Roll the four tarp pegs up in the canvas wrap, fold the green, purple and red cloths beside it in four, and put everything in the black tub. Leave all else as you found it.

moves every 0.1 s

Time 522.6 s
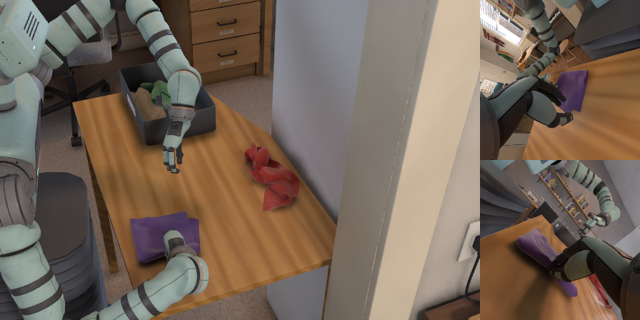C539 R464764495489587549481450584002t513530605i518545606m504546606e412764432 L464740545510599494529503596024t512479604i518442605m503442605e428656614

Rt500506500i500493498m500494500 L499497504
Rt500503499i500497499m500494499
Rt500510497i499495498m500497498
Rt501519494i498489496m500495497
Rt502526490i498485493m501493495
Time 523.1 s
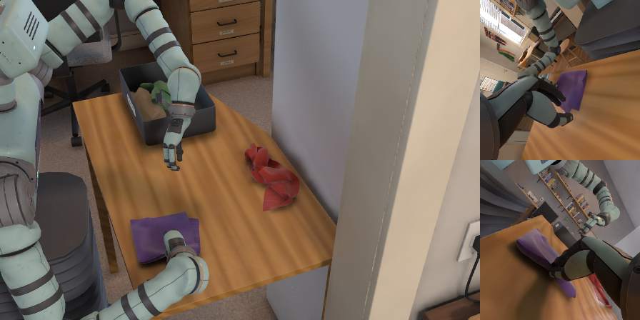C539 R464764495489587549481450585001t512529606i517541605m503543606e412764432 L464739546509599494528504596024t512479604i518442605m503442605e427656615

Rt503528489i498484492m501491495
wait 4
L499499500
hold
hold
R498493501498500500500 L500492509499497501500t501502500i500499500m500499500
R498487503496500499500 L501486518498494502500t501503500i500497500m500498500
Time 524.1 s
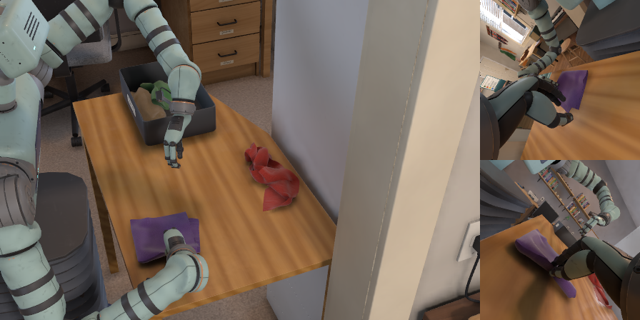C539 R464763495489588547480452586000t513530606i519542605m504543606e413763432 L464738548508599493525505597026t513480604i518442605m503441605e426656616

R497484506495500499500 L500484521498493502500m500498500
R496484507496500499500 L499485520498492503500t500503500m500498500
R497484506496500499500 L499486519498492503500i500498500m500498500
R497484507496500499500 L498486519498493503500t500503500i500498500m500497500
R497483508495500499500e515493501 L498487518498493502500i500498500
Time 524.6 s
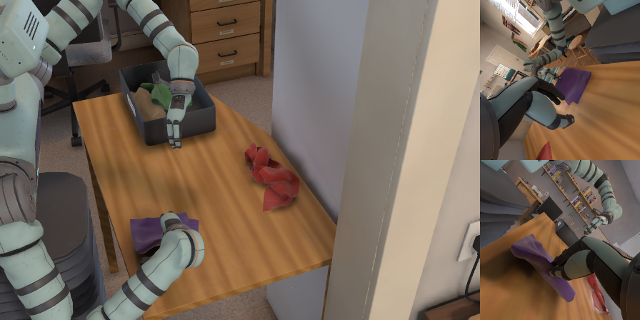C539 R463755498491592539480460589000t513530606i519542605m504543606e419760429 L464730559504599490511510599033t513484604i518438605m503438605e417654624

R497482510494501498500 L498488518498493502500t500503500i500498500m500498500
R496482511493501498500 L497488518498493503500i500498500m500498500
R495482512493501499500 L497489517499492503500t500502500i500497500m500498500
R496481514494501499500 L497490515499492502500t500502500i500498500m500498500
R496481514494501498500 L496491514498493502500t500502500i500498500m500498500
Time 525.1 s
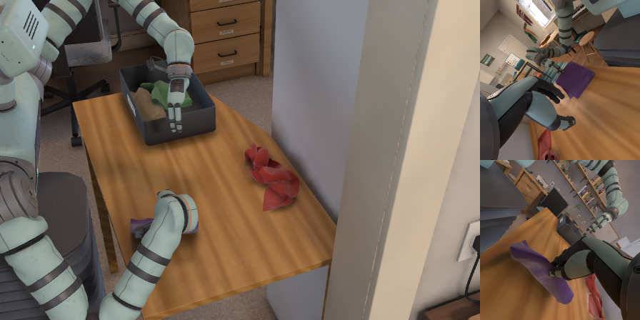C539 R461746504494596528480471594000t513530606i519542605m504543606e429754429 L463725567502599487497513599039t513486604i518435605m503435605e409653631

R496481513494501498500 L496492515498494502500
R496481513494501499500e525484506 L495492515498495500500t500502500i500498500m500498500e487506512
R496481512494501499500e525483508 L494493514498496500500e486507512
R497481511494502499500e525480507 L493493513499496500500t500502500i500498500m500498500e486505510
R498480511494502499500e525477507 L492493512499496500500e485506511
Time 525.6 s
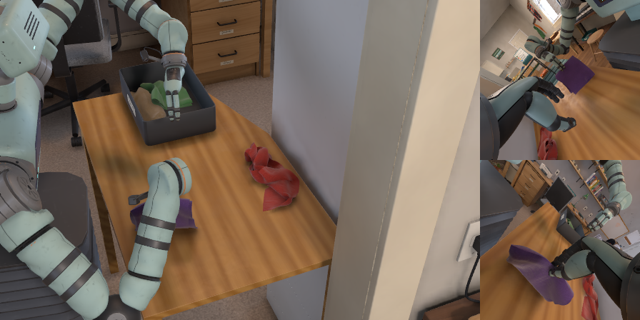C539 R460736511497599515483485597000t513530606i519542605m504543606e443744432 L460722576502599483487517598044t512489604i518432605m503432605e400654637

R497480511494502499500e525475508 L492494511498495499500t500502500i500498500m500498500e484508512
R497480511493502499500e524474509 L491495511498495499500e484507510
R498480510493503499500 L490495511498496500500t500503500i500498500m500498500
R499480510494503498500i497484492 L490495510498496500500
R499481509495502499500 L490496508499496500500
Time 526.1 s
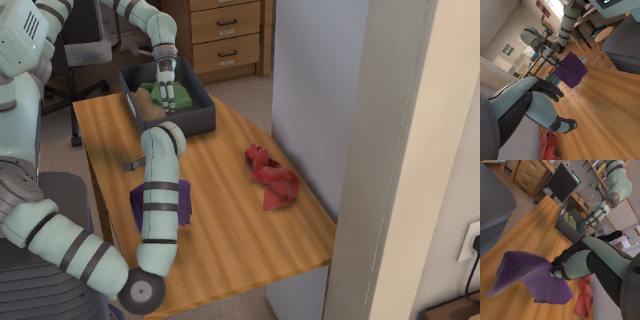C539 R459726517500600502487498599000t513530606i518542605m504543606e456728436 L456720582505598480478521595049t512492604i518430605m503430605e390658643

R499488505497501500500 L493497505
R499495501 L497498501500499500500
hold
hold
R499499499500500499500
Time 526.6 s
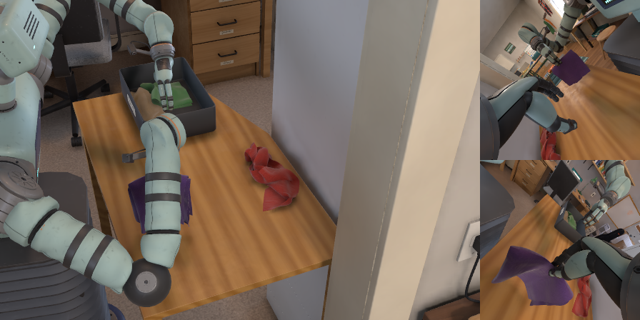C539 R459724518500600500488500599000t513530606i518542605m504543606e459724438 L455719583505598480477521595050t512492604i518430605m503430605e387658644

hold
hold
L499498499
hold
hold
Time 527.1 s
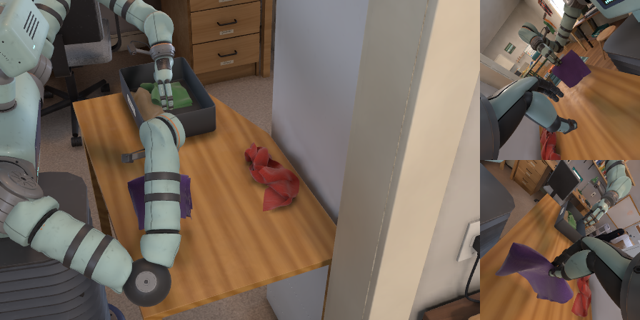C539 R459724518501600500488500599000t513530606i518542605m504543606e459724438 L455719583505598480477521595050t512492604i518430605m503430605e387658644

hold
hold
hold
hold
hold
